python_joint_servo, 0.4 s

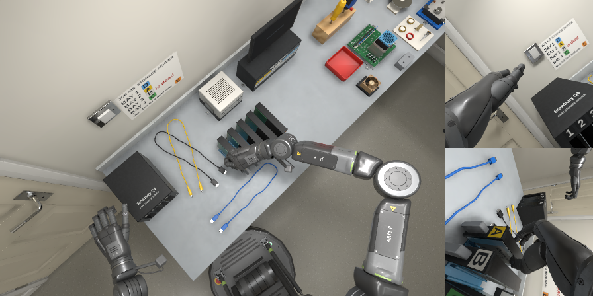R joints 102 50 -124 89 -32 26 65, 558 -200 114, 59 10 -80, -17 99 0, 33, tips 15 23 124, 24 71 126, 6 71 125, -10 40 66, -21 39 59. L joints 34 44 -27 118 13 -57 42, 571 233 233, 64 -6 -77, -77 7 -64, 0, tips 65 -96 80, 23 -80 105, 5 -84 111, -13 -78 106, -32 -69 91. Torso joints 340. Base. Camera 420 -52 1069, 19 -12 -97, -54 -84 0
right.servo_j([1.784, 0.873, -2.165, 1.560, -0.558, 0.456, 1.135])
right.gripper.move(0.033)
right.move_thumb(0.015, 0.023, 0.124)
right.move_index(0.024, 0.071, 0.126)
right.move_middle(0.006, 0.071, 0.125)
right.move_ring(-0.010, 0.040, 0.066)
right.move_little(-0.021, 0.039, 0.059)
left.servo_j([0.594, 0.764, -0.468, 2.059, 0.233, -0.990, 0.726])
left.gripper.move(0.000)
left.move_thumb(0.065, -0.096, 0.080)
left.move_index(0.023, -0.080, 0.105)
left.move_middle(0.005, -0.084, 0.111)
left.move_ring(-0.013, -0.078, 0.106)
left.move_little(-0.032, -0.069, 0.091)
torso.move(0.340)
base.move(0.000, 0.000, 0.000)

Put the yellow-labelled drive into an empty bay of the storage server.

right.servo_j([1.735, 0.862, -2.145, 1.539, -0.551, 0.441, 1.106])
right.gripper.move(0.034)
right.move_ring(-0.010, 0.040, 0.067)
left.servo_j([0.594, 0.764, -0.468, 2.058, 0.233, -0.990, 0.725])
left.move_thumb(0.065, -0.096, 0.079)
left.move_little(-0.032, -0.068, 0.091)
